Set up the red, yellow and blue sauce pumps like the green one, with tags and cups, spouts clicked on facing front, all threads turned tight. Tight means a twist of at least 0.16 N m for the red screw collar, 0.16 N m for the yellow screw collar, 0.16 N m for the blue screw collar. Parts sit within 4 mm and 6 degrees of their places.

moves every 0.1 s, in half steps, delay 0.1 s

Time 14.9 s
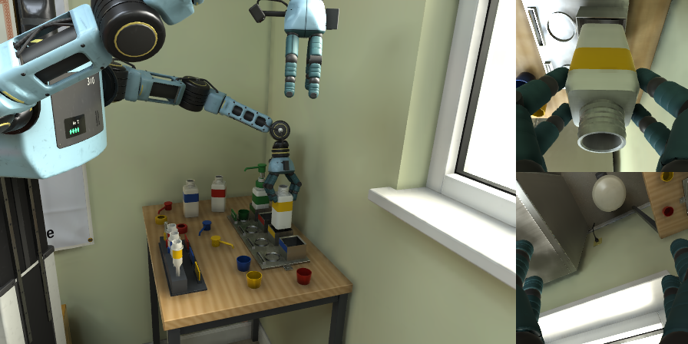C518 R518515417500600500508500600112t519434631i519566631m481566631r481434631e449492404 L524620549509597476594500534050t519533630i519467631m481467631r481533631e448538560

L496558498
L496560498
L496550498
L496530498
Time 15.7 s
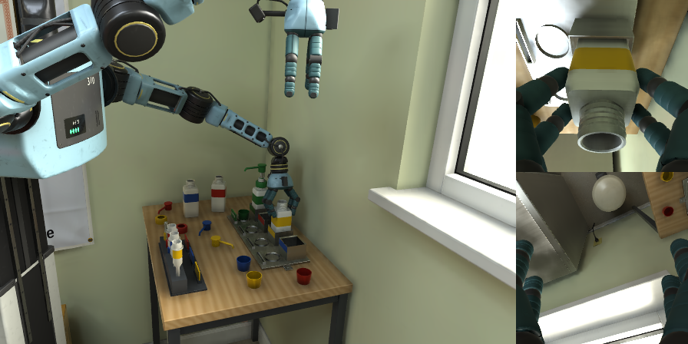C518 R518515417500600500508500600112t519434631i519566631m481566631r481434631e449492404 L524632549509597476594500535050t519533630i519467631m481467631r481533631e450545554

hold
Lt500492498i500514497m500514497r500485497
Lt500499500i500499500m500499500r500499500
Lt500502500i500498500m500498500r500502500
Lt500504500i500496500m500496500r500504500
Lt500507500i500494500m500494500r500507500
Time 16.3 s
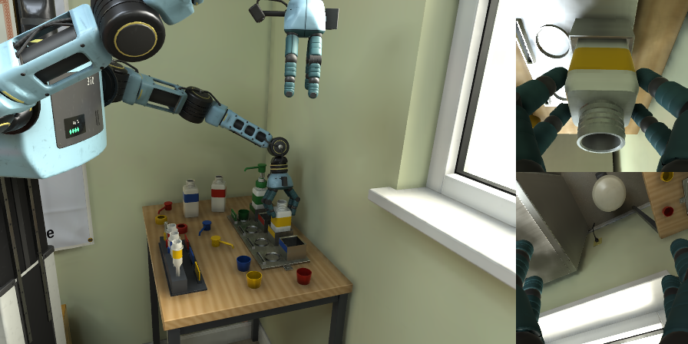C518 R518515417500600500508500600112t519434631i519566631m481566631r481434631e449492404 L524632549509597476594500535055t519536630i519464631m481464631r481535631e450545554

Lt500507500i500493500m500494500r500508500
Lt500504501i500496500m500496500r500505500
Lt500501501r500502500
L496486498
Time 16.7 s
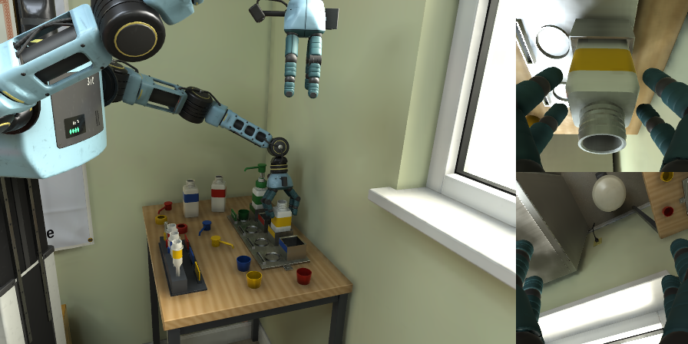C518 R518515417500600500508500600112t519434631i519566631m481566631r481434631e449492404 L524632549509597476594500535066t519542631i519459631m481459631r481541631e450545554

L496466498
L496446498
L497432496
L489418499502500501500t500502500i500498500m500498500r500502500
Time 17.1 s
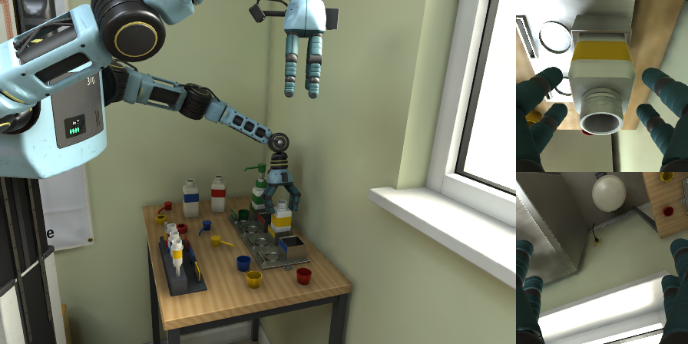C518 R518515417500600500508500600112t519434631i519566631m481566631r481434631e449492404 L524625549509597476594500535066t519541631i519459631m481459631r481541631e448541558

L478400504504500502500
L447400515505500503500
L411418528507502504500
L377446541507502504500
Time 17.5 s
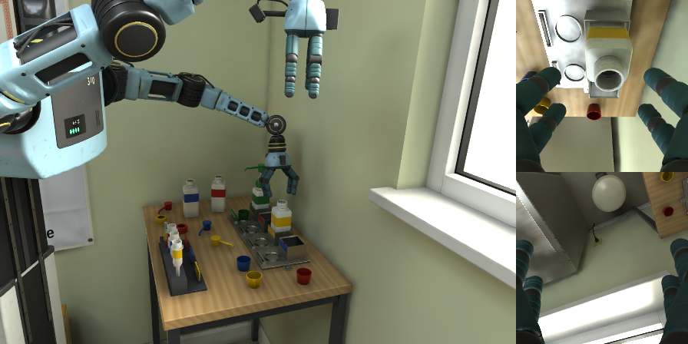C518 R518515417500600500508500600112t519434631i519566631m481566631r481434631e449492404 L518611551509597479594499535069t519543631i519458631m481458631r481543631e440532568

L359472548509502505500
L352490553509502505500
L352498558511502506500
L354502563511502506500
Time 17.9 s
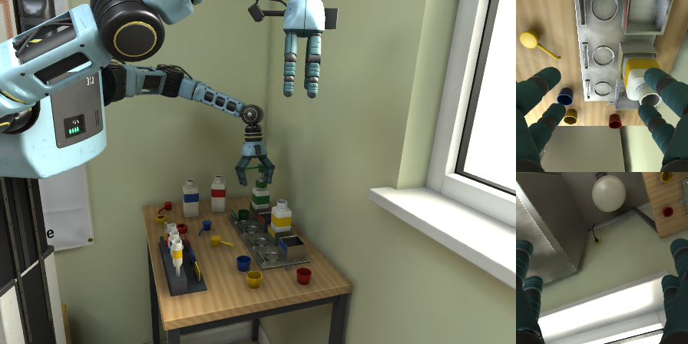C518 R518515417500600500508500600112t519434631i519566631m481566631r481434631e449492404 L495607560507599484594498534069t519543631i519458631m481457631r481543631e419528579

L355504569511504506500
L359508575510504507500e377492515
Re500500500 L362508581510502507500
L368510589508502506500
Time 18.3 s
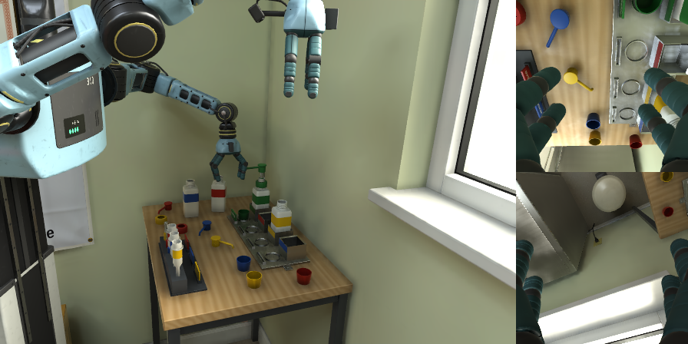C518 R518515417500600500508500600112t519434631i519566631m481566631r481434631e449493404 L473608572505599490595499532069t519543631i519458631m481457631r481543631e398527582

L372512593511502506500
L375514597511502506500e406490485
L380514600512502504500e416490483
L389512595511502506500e431492482
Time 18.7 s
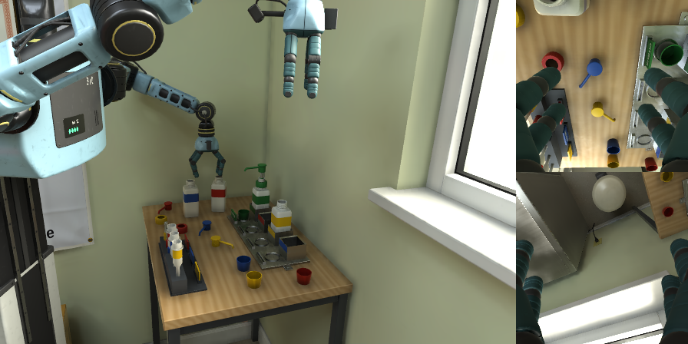C518 R518515417500600500508500600112t519434631i519566631m481566631r481434631e449492404 L452611588502600496595499531069t519543631i519458631m481457631r481543631e381525580

L405510581509502505500e448492484
L431508559507502504500
L460504533
hold
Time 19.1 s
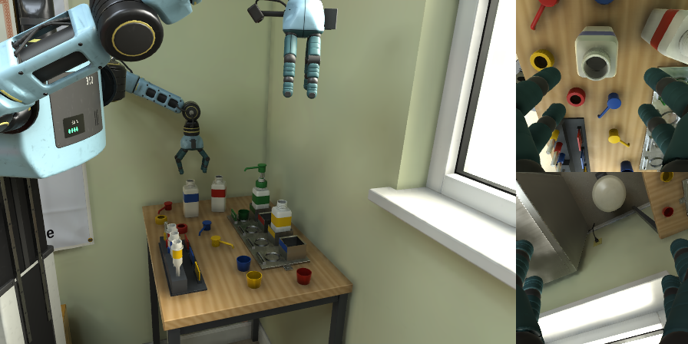C518 R517515417500600500508500600112t519434631i519566631m481566631r481434631e449492404 L440612600500600499595500530069t519543631i519458631m481457631r481543631e374524578

hold
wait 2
R495500497
R495508497e499510502 L496508498e502512501
R495522497e499524502 L496522498e502524501
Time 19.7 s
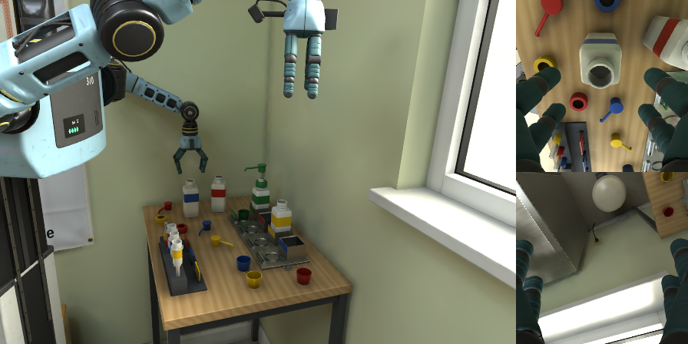C518 R518515417500600500508500600112t519434631i519566631m481566631r481434631e449492404 L439612600500600500595500530069t519543631i519458631m481457631r481543631e374524578

R495534497e499536502 L499532497e502536501
R495534497e499536502 L499530497e502534501
L499518497
hold
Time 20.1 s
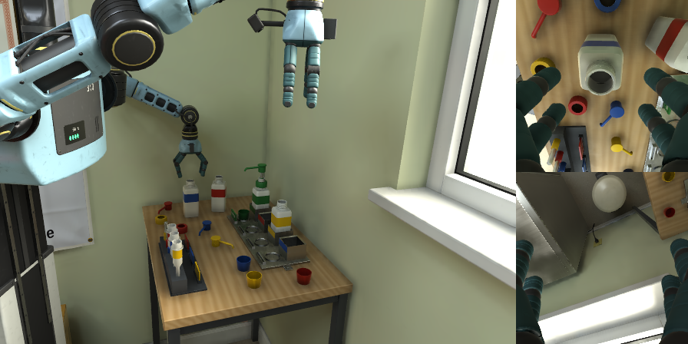C518 R518520417500600500508500600112t519434631i519566631m481566631r481434631e449497404 L439617600500600500595500530069t519543631i519458631m481457631r481543631e374529578

hold
hold
L496520498
L496540495
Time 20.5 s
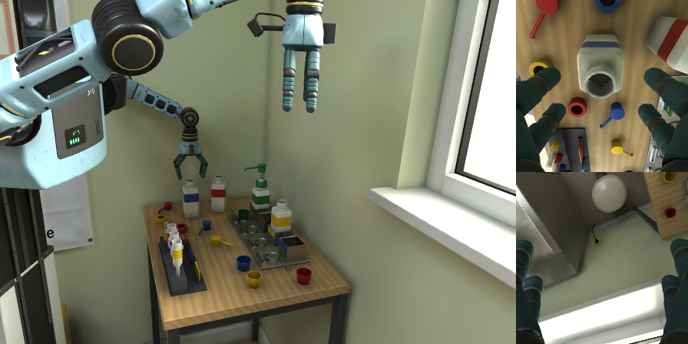C518 R517520417500600500508500600112t519434631i519566631m481566631r481434631e449497404 L439618600500600500595500530069t519543631i519458631m481457631r481543631e374529578

L496558495
L496560495
L496558498
L496550498t500495500i500506500m500506500r500494500e526514507
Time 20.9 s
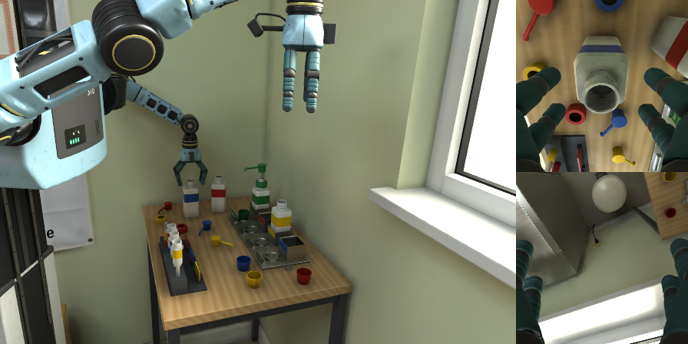C518 R518521417500600500508500600112t519434631i519566631m481566631r481434631e449498404 L439627600500600500595500530069t519543631i519458631m481457631r481543631e378530580

L496534498t500498500i500504500m500504500r500497500
L497518496t500491499i500515499m500515499r500485499
L498506499t500495500i500505500m500505500r500495500
Lt500495500i500505500m500505500r500495500
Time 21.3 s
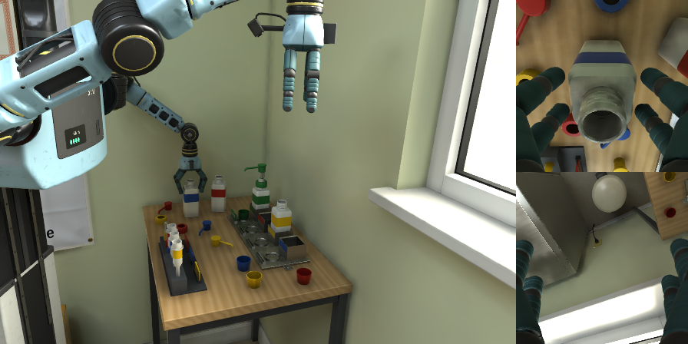C518 R518520417500600500508500600112t519434631i519566631m481566631r481434631e449498404 L439633600500600500595500530056t519537631i519465631m481465631r481536631e380531580

L498500499i500504500m500504500r500496500
Lt500489498i500518497m500518497r500482497
Lt500481496i500530492m500530492r500470492
Lt500477494i500534488m500534488r500465488
Lr500466489
Lt500480495i500532489m500532489
Lt500481496i500531490m500531490r500469491
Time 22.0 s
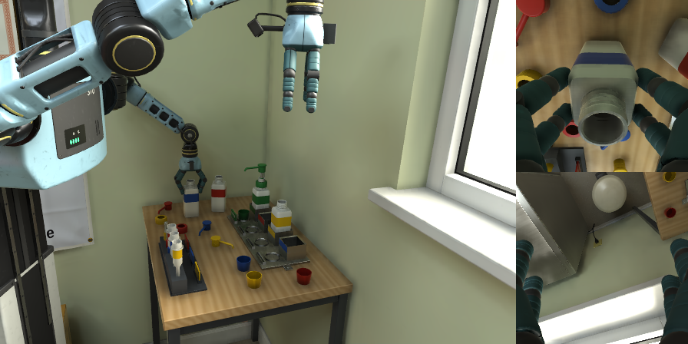C518 R518520417500600500508500600112t519434631i519566631m481566631r481434631e449498404 L439633600500600500595500530050t519534630i519468631m481468631r481534631e381532580

L497498496t500482496i500530491m500530491r500470491
L496492498i500529491m500529491r500471492
L499480493i500528491
L507456470t500483496m500528491
L517434437
L530430396500498500500e480490494
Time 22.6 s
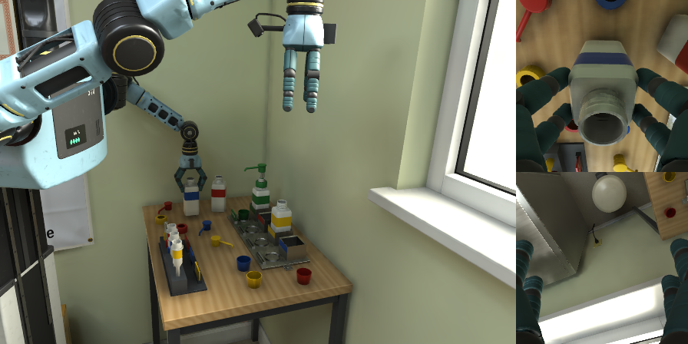C518 R518520417500600500508500600112t519434631i519566631m481566631r481434631e449498404 L440628596500600500595500530050t519534630i519468631m481468631r481534631e378530579

L539436369e496496498
L547444351e515502506
L550448345e533504511
L549450343e552508514
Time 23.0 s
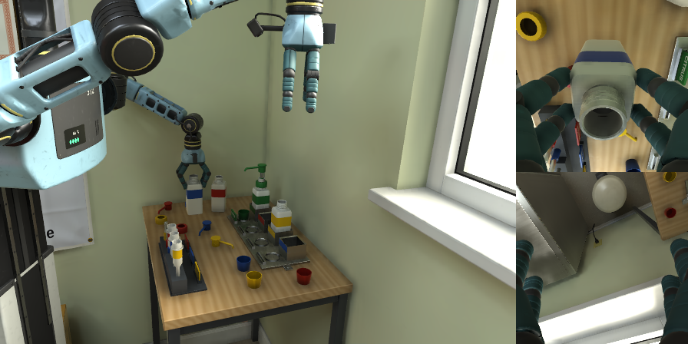C518 R517521417500600500508500600112t519434631i519566631m481566631r481434631e449498404 L447618574500600501595500531050t519534630i519468631m481468631r481534631e378529580

L551452344e570512517
L558454347498498499500
L571458352
L591466365
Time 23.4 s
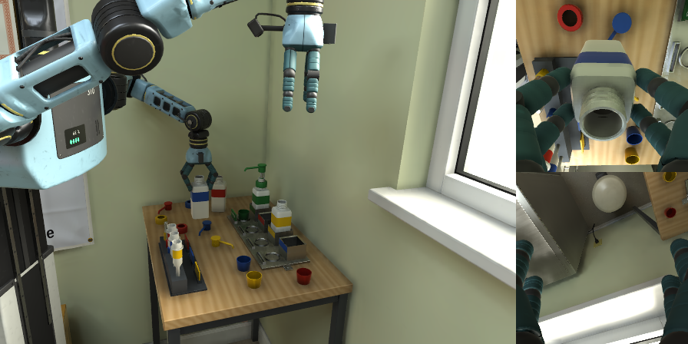C518 R517520417500600500508500600112t519434631i519566631m481566631r481434631e449497404 L457610550500600501595500532050t519534630i519468631m481468631r481534631e392531582

L612474378
L631486402
L643496421498498499500
L653506445
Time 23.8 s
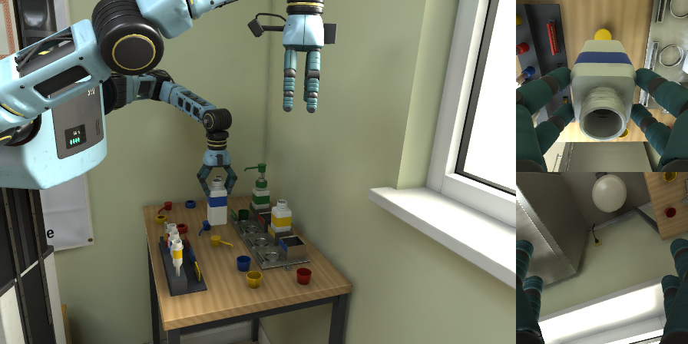C518 R518521417500600500508500600112t519434631i519566631m481566631r481434631e449497404 L477608533499600500595500532050t519534630i519468631m481468631r481534631e419533579

L660512462e640506431
L662518475
L666520481
L667520484
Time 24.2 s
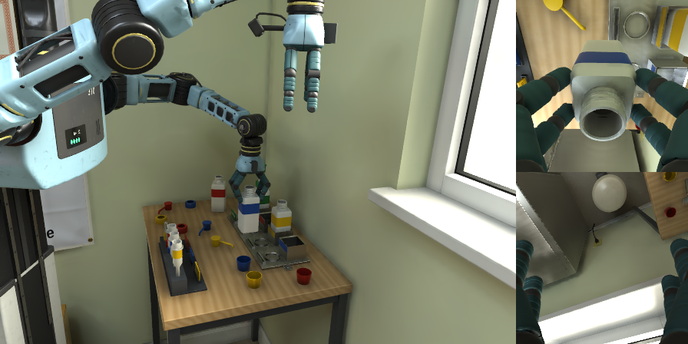C518 R518520417500600500508500600112t519434631i519566631m481566631r481434631e449497403 L503611527499600500594501533050t519534630i519468631m481468631r481534631e441535567

L664520485502498496500
L644518488
L618512490
L573508493
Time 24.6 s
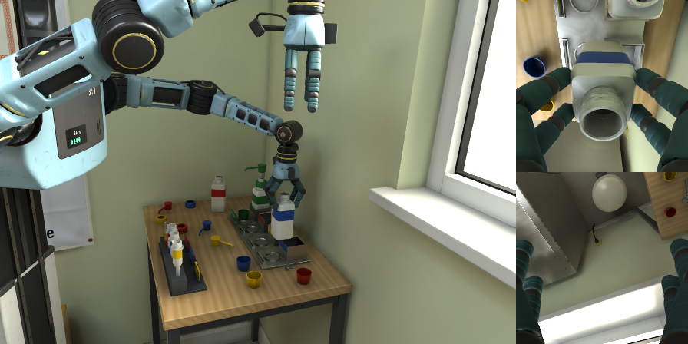C518 R518520417500600500508500600112t519434631i519566631m481566631r481434631e449497403 L528614525498600500594502534050t519534630i519468631m481468631r481534631e457539547

hold
hold
hold
hold
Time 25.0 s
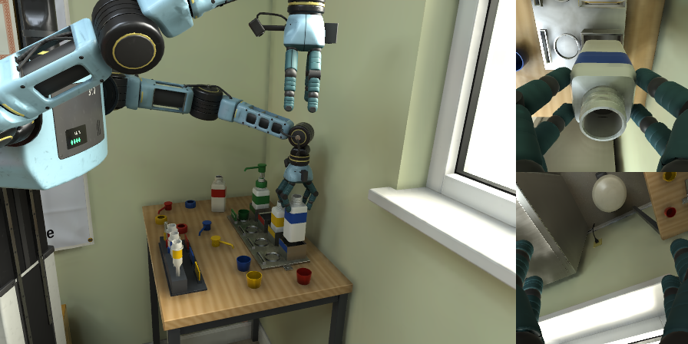C518 R518520417500600500508500600112t519434631i519566631m481566631r481434631e449497403 L533614525500600500594500534050t519534630i519468631m481468631r481534631e460540542

hold
L498498499
L496500498
L493508501498500499500
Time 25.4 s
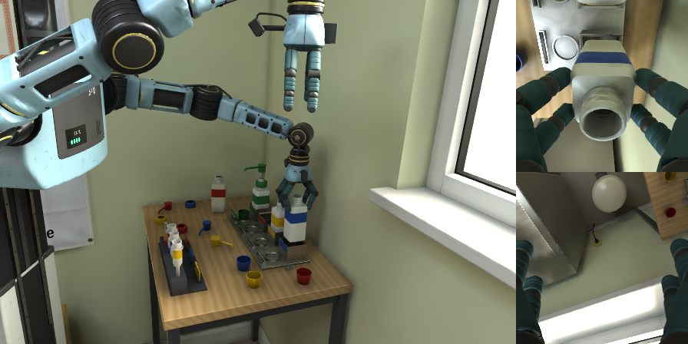C518 R518520417500600500508500600112t519434631i519566631m481566631r481434631e449497403 L533615525500600500594500534050t519534630i519468631m481468631r481534631e460541542

L490518502498498499500
L490528502
L493534501
L496546498
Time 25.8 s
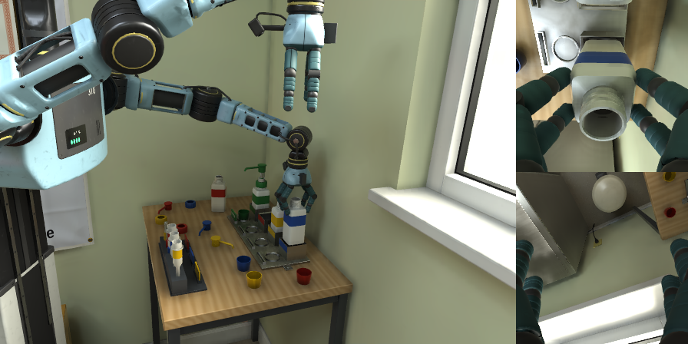C518 R518520417500600500508500600112t519434631i519566631m481566631r481434631e449497403 L532619525500600499594500534050t519534630i519468631m481468631r481534631e460542542

L496558498
L496556498
L496546500
L496526498
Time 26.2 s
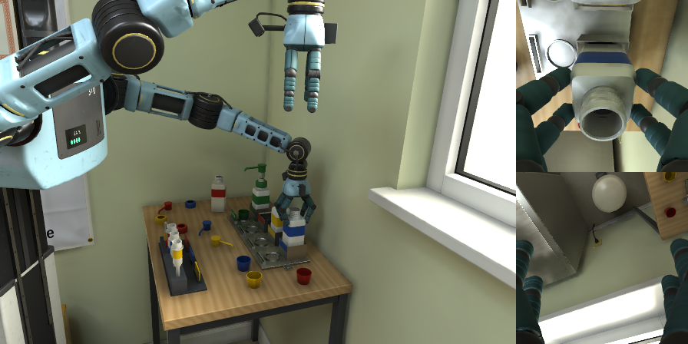C518 R518520417500600500508500600112t519434631i519566631m481566631r481434631e449497403 L532628525500600499594500534050t519534630i519468631m481468631r481534631e460547538

L495512497
hold
hold
hold
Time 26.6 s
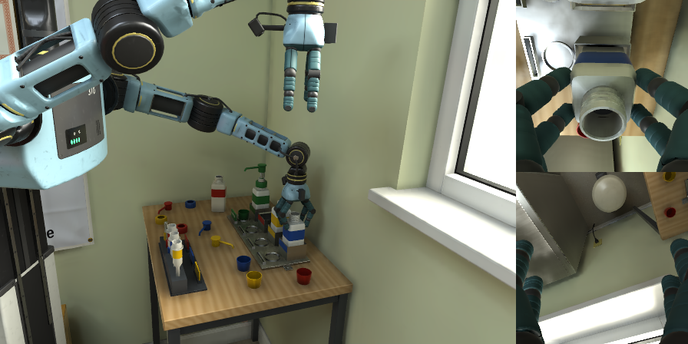C518 R518520417500600500508500600112t519434631i519566631m481566631r481434631e449497403 L532630525500600499594500534050t519534630i519468631m481468631r481534631e460548537

hold
Lt500491499i500515497m500515497r500485497
Lt500499500i500499500m500499500r500499500
Lt500502500i500498500m500498500r500502500
Lt500504500i500496500m500496500r500504500
Lt500507500i500493500m500493500r500507500
Lt500507500i500492500m500493500r500507500
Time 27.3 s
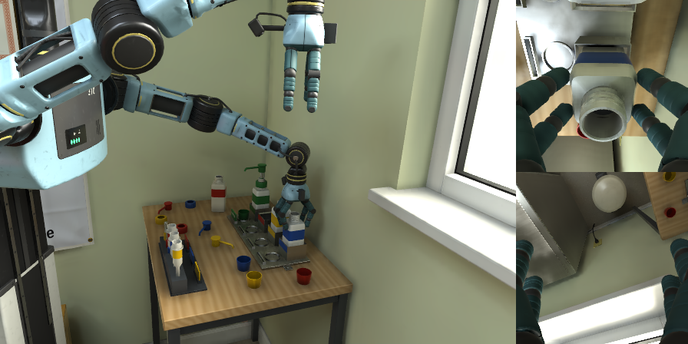C518 R518520417500600500508500600112t519434631i519566631m481566631r481434631e449497403 L532630525500600500594500534058t519538630i519464631m481464631r481538631e460548537

Lt500503500i500495500m500495500r500504500
Lr500501500
L496486498t500499501
L496466498
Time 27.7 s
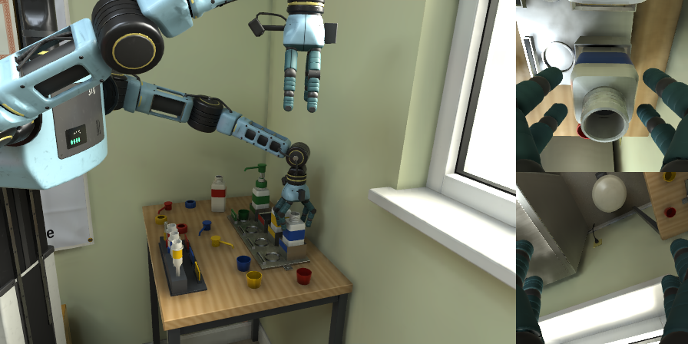C518 R518520417500600500508500600112t519434631i519566631m481566631r481434631e449497403 L532630525500600500594500534066t519542631i519459631m481459631r481542631e460548537

L496446498
L496432500
L489416503499502502500t500502500i500498500m500498500r500501500
L479392509497504501500
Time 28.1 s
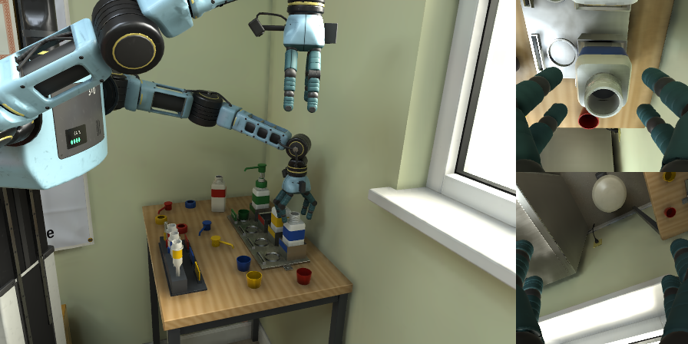C518 R518520417500600500508500600112t519434631i519566631m481566631r481434631e449497403 L532620525501600500594500534066t519541631i519459631m481459631r481542631e460543542

L454384523500506500500
L419392546500508500500e440440606
L387416565500512500500
L366440579499512502500
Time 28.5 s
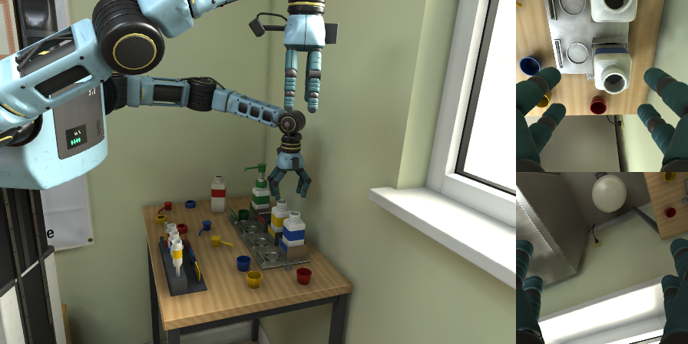C518 R518520417500600500508500600112t519434631i519566631m481566631r481434631e449497404 L522603531502600500595499530069t519543631i519457631m481457631r481542631e450534558

L356458585499514502500
L355470591500514504500
L358480597500514504500
L365490606500516504500
